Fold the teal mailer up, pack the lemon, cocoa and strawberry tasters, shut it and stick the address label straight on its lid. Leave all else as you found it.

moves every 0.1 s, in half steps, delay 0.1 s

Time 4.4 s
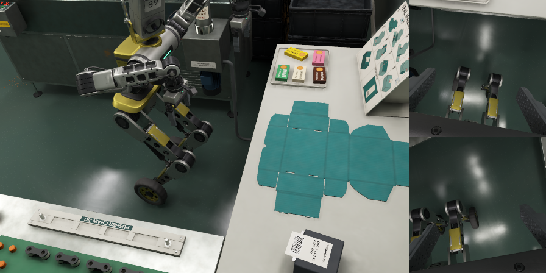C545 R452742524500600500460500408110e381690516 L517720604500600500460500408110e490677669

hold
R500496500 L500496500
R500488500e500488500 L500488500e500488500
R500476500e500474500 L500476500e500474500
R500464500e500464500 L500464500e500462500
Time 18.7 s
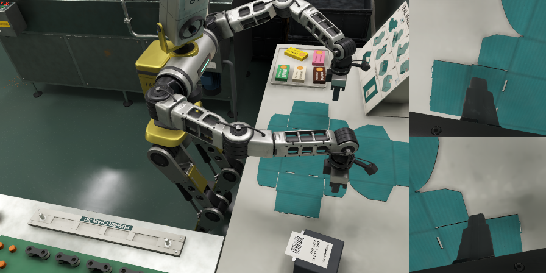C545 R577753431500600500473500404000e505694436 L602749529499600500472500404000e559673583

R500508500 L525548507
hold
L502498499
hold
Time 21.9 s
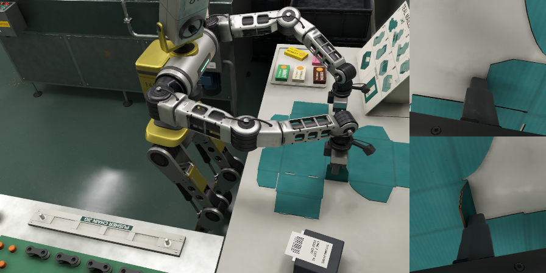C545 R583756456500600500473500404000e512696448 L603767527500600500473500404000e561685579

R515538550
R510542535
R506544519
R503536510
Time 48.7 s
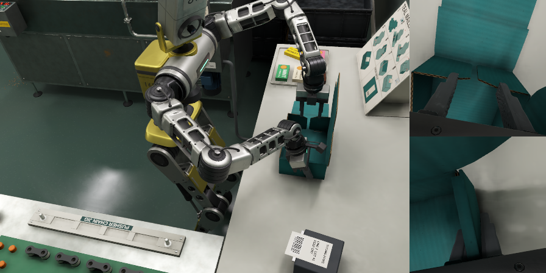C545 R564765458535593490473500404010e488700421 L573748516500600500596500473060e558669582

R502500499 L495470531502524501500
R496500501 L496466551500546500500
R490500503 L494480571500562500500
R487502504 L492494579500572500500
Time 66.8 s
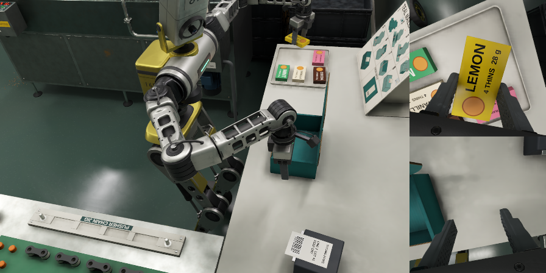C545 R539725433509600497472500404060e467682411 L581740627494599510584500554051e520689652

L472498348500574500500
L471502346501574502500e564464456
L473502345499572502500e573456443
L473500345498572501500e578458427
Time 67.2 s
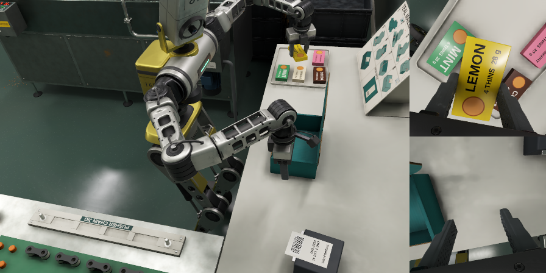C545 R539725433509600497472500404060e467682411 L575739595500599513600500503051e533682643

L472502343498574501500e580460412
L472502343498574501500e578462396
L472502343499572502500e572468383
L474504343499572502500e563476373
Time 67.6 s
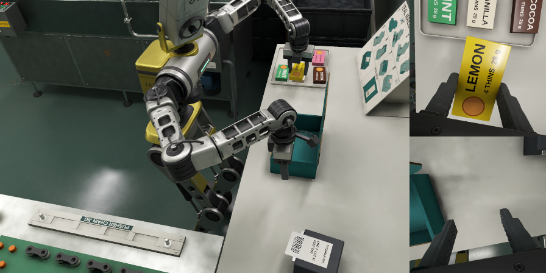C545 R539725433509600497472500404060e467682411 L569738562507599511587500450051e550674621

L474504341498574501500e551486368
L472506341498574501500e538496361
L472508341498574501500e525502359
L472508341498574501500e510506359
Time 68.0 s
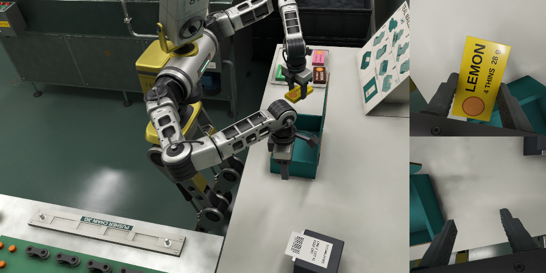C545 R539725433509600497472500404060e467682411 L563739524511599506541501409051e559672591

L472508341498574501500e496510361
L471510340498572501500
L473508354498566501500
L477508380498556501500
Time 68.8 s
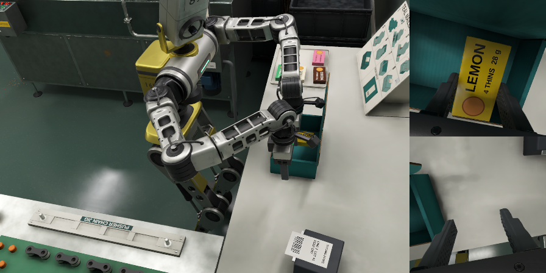C545 R539725433509600497473500404060e467682411 L554742480512599497472500404051e553678554

hold
L500534500
L499568498
L499586498
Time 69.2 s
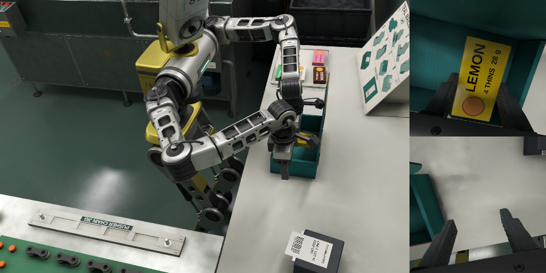C545 R539725433509600497472500404060e467682411 L554747480512599496473500404051e553682553

L499584498
L500568500
L500548500
L500524500
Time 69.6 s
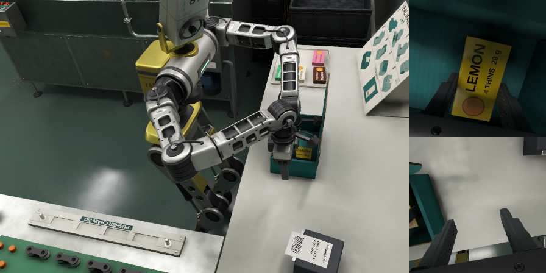C545 R539725433509600497472500404060e467682411 L554764480512599496473500404051e553690551

hold
L500500500
hold
L500500500500500500513
hold
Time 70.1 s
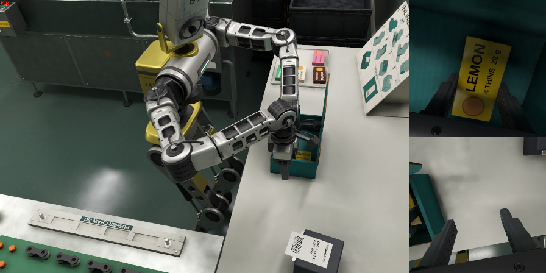C545 R539725433509600497472500404060e467682411 L554765480512599496473500404053e553691551

hold
hold
L500494500
L498468501
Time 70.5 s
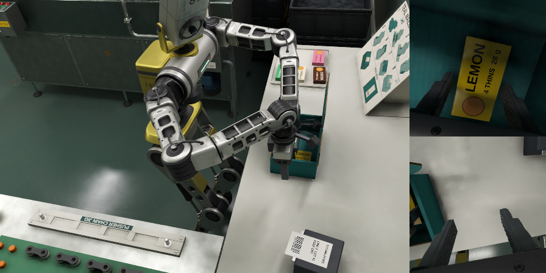C545 R539725433509600497472500404060e467682411 L554764480512599496472500404064e553690551

L497438503
L493404511502498499500
L491388526501494502500
L506416571501476502500
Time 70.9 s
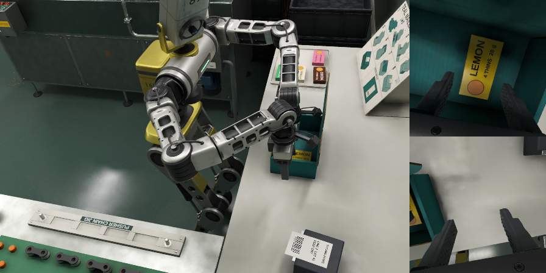C545 R539725433509600497473500404060e467682411 L553746483512599497474500403064e554680556

L526456617500456500500e527454605
L540482642500444500500
L542494650501442502500
L545500652502442501500
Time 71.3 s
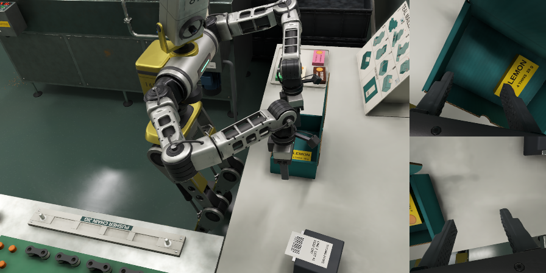C545 R539725433509600497473500404060e467682411 L561739515512599501517499401064e559673582

L549500650502440501500
L554502649502440501500
L560504645502442501500e470506624
L567504641502442499500e463508609
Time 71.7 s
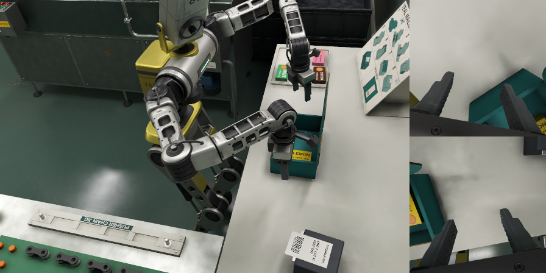C545 R539725433509600497473500404060e467682411 L574739546510599506557500418064e555674610

L572504637500442500500e460518597
L576504636500442500500e461522580
L576508636502444501500e464518563
L572522631502446499500e467520551
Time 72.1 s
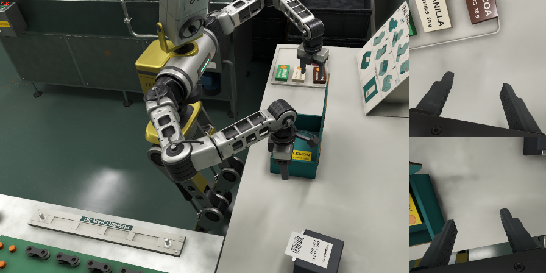C545 R539725433509600497473500404060e467682411 L588740572506599509584500445064e547678628

L564540625502448499500e477524536
L550552604502458499500
L535552577502470499500
L518534540502484499500
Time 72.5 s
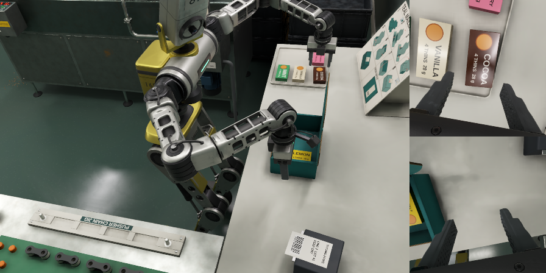C545 R539725433509600497472500404060e467682411 L600751596502599511597501476064e543683634

hold
hold
hold
hold
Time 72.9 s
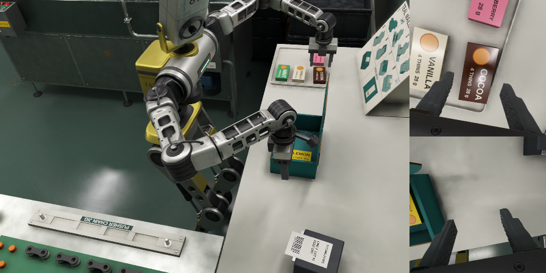C545 R539725433509600497472500404060e467682411 L600751597503599512597500477064e543683634

hold
L501530498500496500500
L501560496500492500500
L501562496500494500500
L501546498
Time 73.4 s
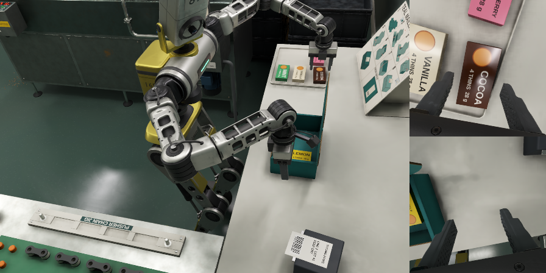C545 R539725433509600497472500404060e467682411 L600759596502599512598500480064e545686633

L499524498
L500508500
hold
hold
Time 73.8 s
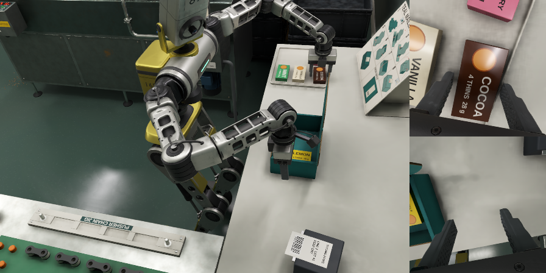C545 R539725433509600497473500404060e467682411 L600764596502599512598500480064e545687632

hold
hold
hold
L498498501
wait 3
L502500499500500500497
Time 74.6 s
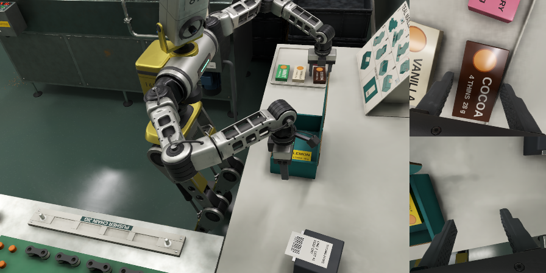C545 R539725433509600497472500404060e467682411 L600763596502599512598500480064e545687632

hold
L500500500
L500500500500500500497
hold
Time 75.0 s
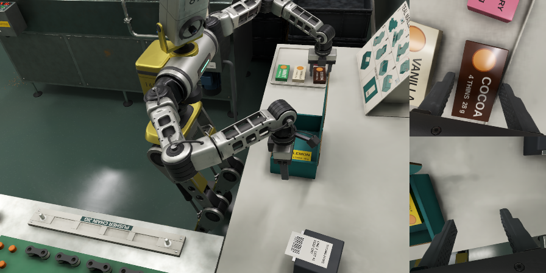C545 R539725433509600497472500404060e467682411 L600763596502599512598500481058e545687632

L500500500500500500497
hold
L500500500500500500497
hold
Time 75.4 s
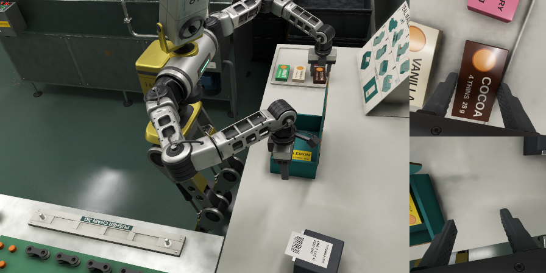C545 R539725433509600497472500404060e467682411 L600763596502599512598500480052e545687632

L500500500500500500497
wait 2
L500488500
L500464500
L499430498
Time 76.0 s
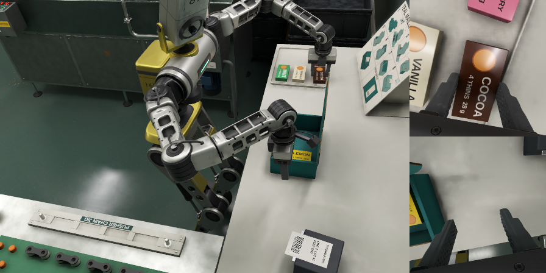C545 R539725433509600497472500404060e467682411 L600760596502599512598500481051e544686633

L497398497e486464510
L483398472500514500500
L460424428500536500500
L442456394501554502500
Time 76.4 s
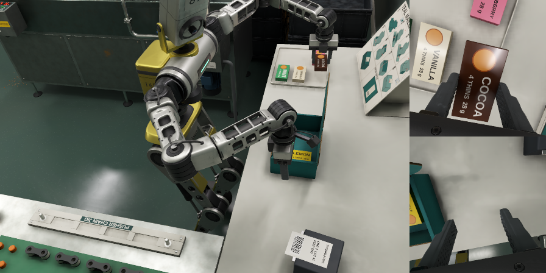C545 R539725433509600497472500404060e467682411 L597742591504599511596499473051e543680633

L433482378501562502500
L430498370500564500500e533480449
L427504367500566500500e537476435
L431502366498566501500
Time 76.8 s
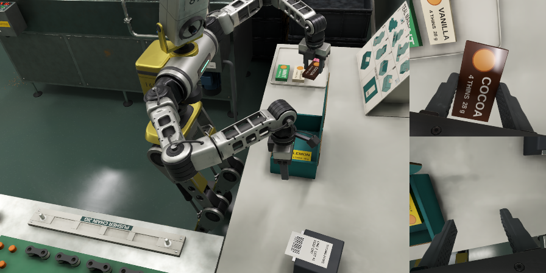C545 R539725433509600497472500404060e467682411 L581738561509599509569500428051e550675623

L436504362499566502500
L444504360499568502500
L449506357500568500500e532492382
L457506354498568501500e521496375
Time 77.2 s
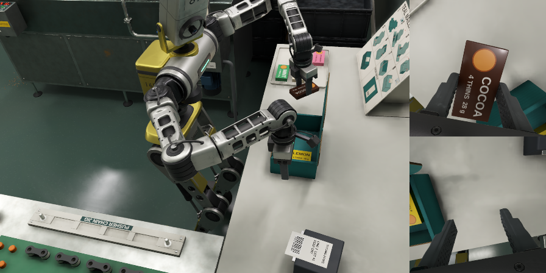C545 R539725433509600497472500404060e467682411 L569739534511599504531501405051e558673600

L465506354498568501500e511506369
L475506366498560501500e502514380
L482506389498550501500e494510402
L488504424498534501500e492506438
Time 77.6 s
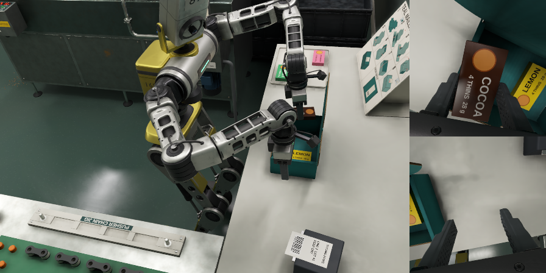C545 R539725433509600497472500404060e467682411 L561740504511599499483501401051e558675574

L497500468498514499500e496504474
hold
hold
L500500500500500500500
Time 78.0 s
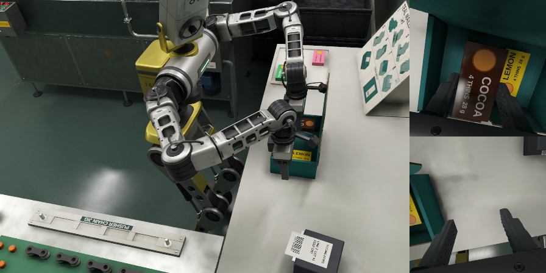C545 R539725433509600497473500404060e467682411 L560740498511599497473500404051e558675571

L500518500
L500550500
L502576501
L502586499
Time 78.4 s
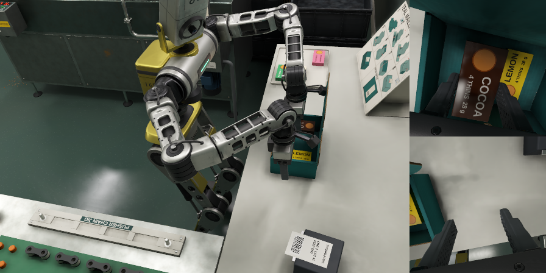C545 R539725433509600497472500404060e467682411 L560750498511599497473500404051e559680570

L500578500
L500560500
L500534500
L500514500
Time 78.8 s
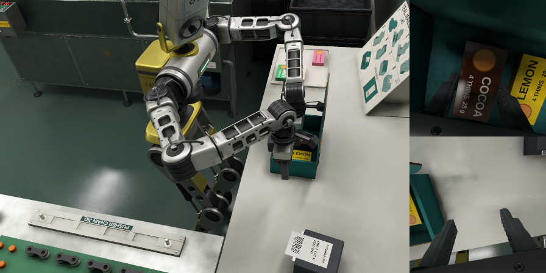C545 R539725433509600497472500404060e467682411 L560763498511599497473500404051e559687568

hold
hold
L500500500500500500513
hold
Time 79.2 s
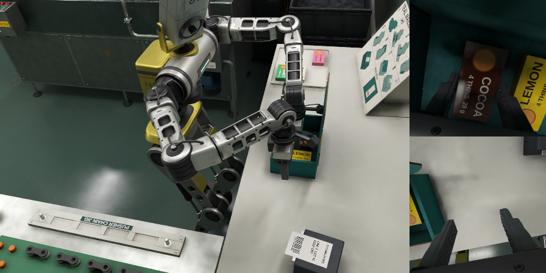C545 R539725433509600497472500404060e467682411 L560764498511599497473500404056e559688568

hold
hold
L500484500
L499456502
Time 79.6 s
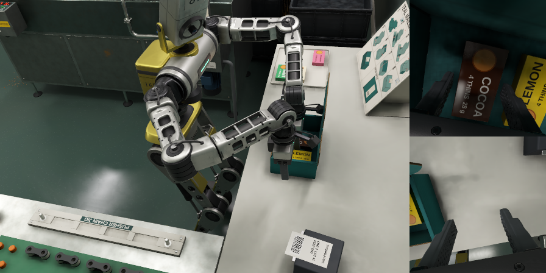C545 R539725433509600497472500404060e467682411 L560761498511599497473500404064e559687568

L494422508
L486394515500498500500
L491402547500486500500
L512438597500470500500
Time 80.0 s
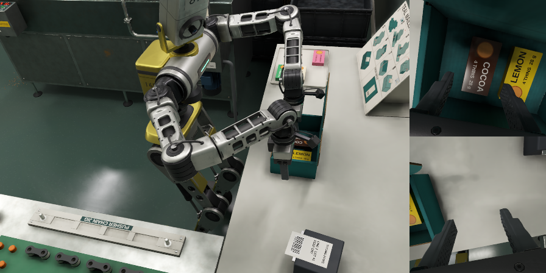C545 R539725433509600497473500404060e467682411 L559743502512599497477500403064e559676575

L533472632501458502500e499474623
L541490644501452502500
L543496646500450500500
L548500647502450499500
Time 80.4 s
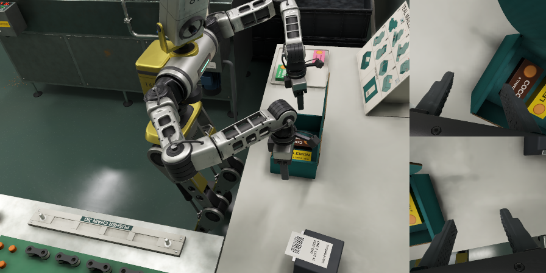C545 R539725433509600497472500404060e467682411 L568739536512599501515499401064e557674603

L553502645502450501500
L557504642501450502500e452512606
L558502641502450499500
L558502641502450499500
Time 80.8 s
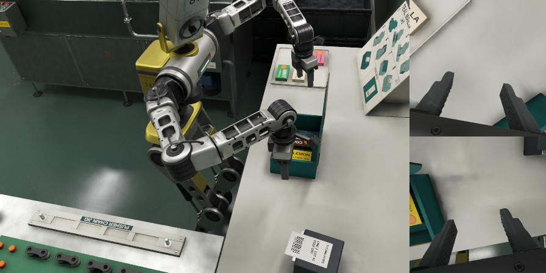C545 R539725433509600497473500404060e467682411 L580739567511599505550499414064e547677627

L560504641502450499500
L560504639500452500500
L558504639501452502500
L558504639502452501500
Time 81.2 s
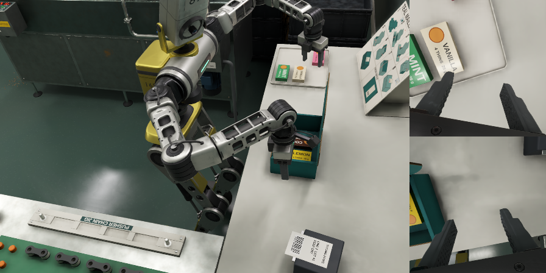C545 R539725433509600497472500404060e467682411 L593739597507599508578500438064e537683640

L559514637502452499500e480508518
L556530634501452498500e492506509
L547544617502458499500
L537554591502470499500
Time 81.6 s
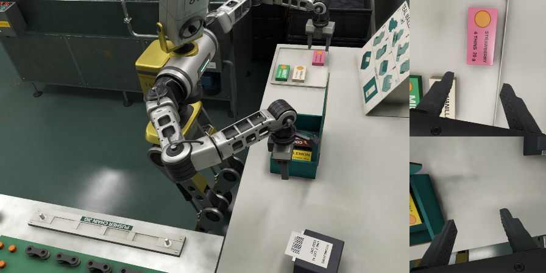C545 R539725433509600497473500404060e467682411 L603745622504599510593500464064e534685643

L525544557501482498500
L511522524501492498500
L503504503502498499500
hold
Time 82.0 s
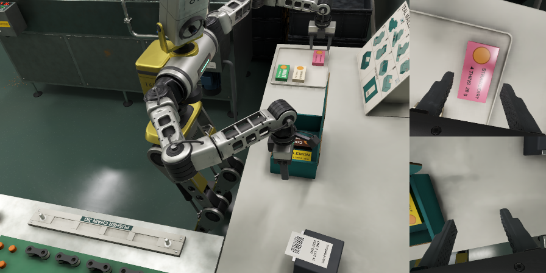C545 R539725433509600497472500404060e467682411 L606751629503599511596500472064e535686642

hold
hold
L499532498
L499560496500498500500
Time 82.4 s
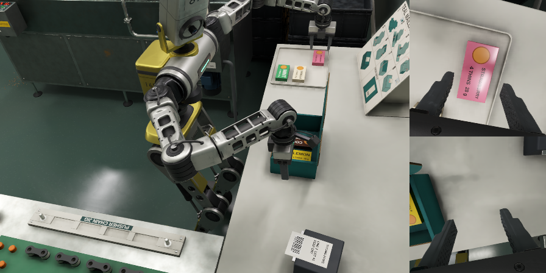C545 R539725433509600497472500404060e467682411 L606753629504599511596500472064e536687642

L499562498
L500546500
L500524500
hold
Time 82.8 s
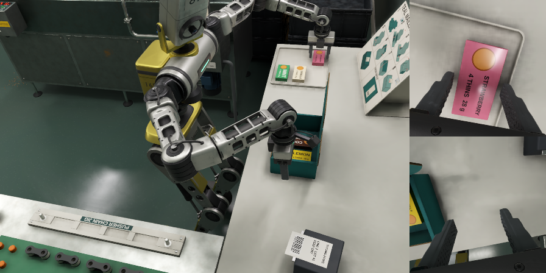C545 R539725433509600497473500404060e467682411 L606764629503599512596500473064e537689641

hold
hold
L500500500500500500497
L500500500500500500496
L500500500500500500497
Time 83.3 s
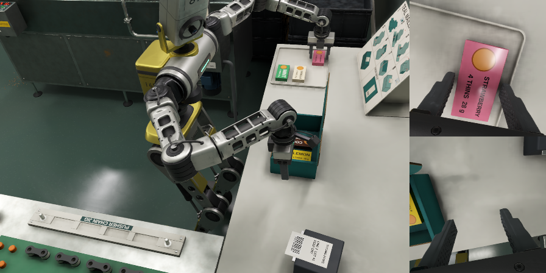C545 R539725433509600497472500404060e467682411 L606764629503599512596500473060e537689641

hold
L500500500500500500497
hold
L500500500500500500497
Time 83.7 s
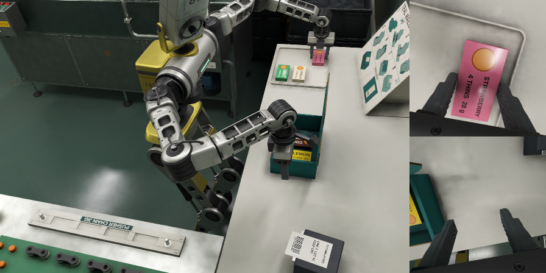C545 R539725433509600497472500404060e467682411 L606764629503599512596500473055e537689641

hold
L500500500500500500497
hold
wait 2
L500486500
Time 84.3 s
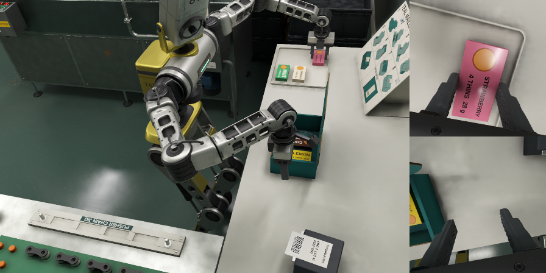C545 R539725433509600497472500404060e467682411 L606764629503599512596500473051e537689641

L500460500
L499426498
L496392493500502500500
L484394461500512500500
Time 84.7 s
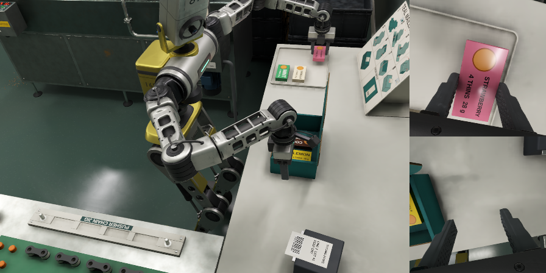C545 R539725433509600497472500404060e467682411 L606748628503599511596500473051e535686642

L464428413500530500500e493478504
L456466392500536500500
L460488406501530502500
L467500422501526502500
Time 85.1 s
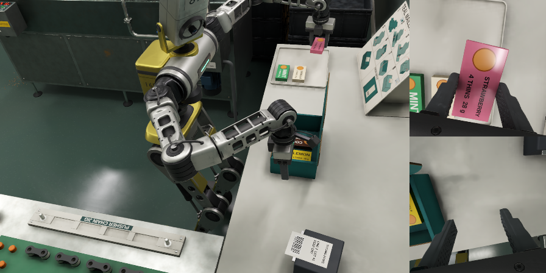C545 R539725433509600497472500404060e467682411 L599738611506599511589499454051e534683643

L470502427498524501500
L470502427498524501500
L468502428501524502500
L470502426500524500500
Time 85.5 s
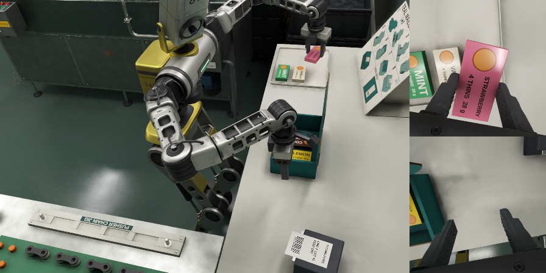C545 R539725433509600497472500404060e467682411 L591738593508599510577500437051e537682640

L470500426498524501500e520484477
L470500427498524501500
L470500427500524500500
L470502427500524500500
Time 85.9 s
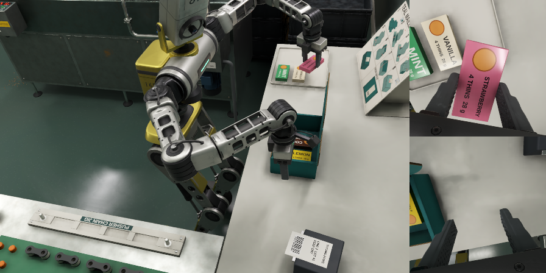C545 R539725433509600497472500404060e467682411 L585738579509599508566500425051e542679634

L470500427500522500500
L470500427500522500500
L470500427498524501500e526482455
L470500427498524501500
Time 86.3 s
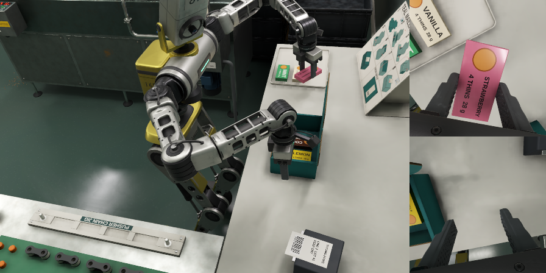C545 R539725433509600497472500404060e467682411 L578738561511599506550500413051e548676625

L470500427500524500500
L472502425500524500500
L475502424500524500500
L476500426498524501500
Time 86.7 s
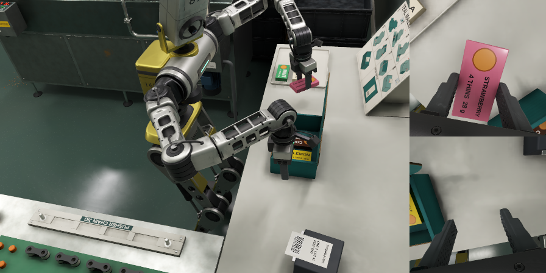C545 R539725433509600497472500404060e467682411 L571739545512599504533500406051e554674613

L476500426498524501500
L478502425500524500500
L480502425500524500500e514492429
L482502424500524500500e511492430
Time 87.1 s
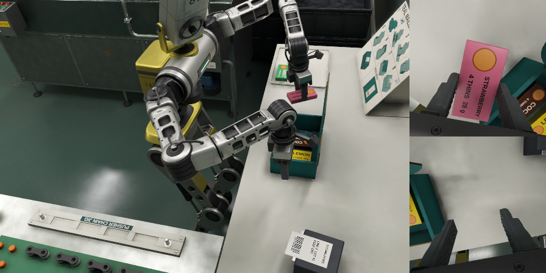C545 R539725433509600497472500404060e467682411 L566739528512599502515500401051e558673598

L482502424500524500500
L484504424500524500500
L484504424498524501500
L486502423498524501500
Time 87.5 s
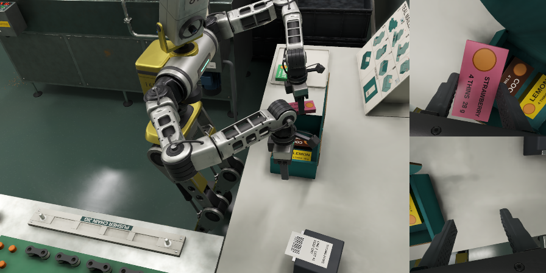C545 R539725433509600497472500404060e467682411 L563740511512599500497500400051e559674583

L486502423500524500500
L484502417500526500500
L482502411500528500500
L485502427498522499500
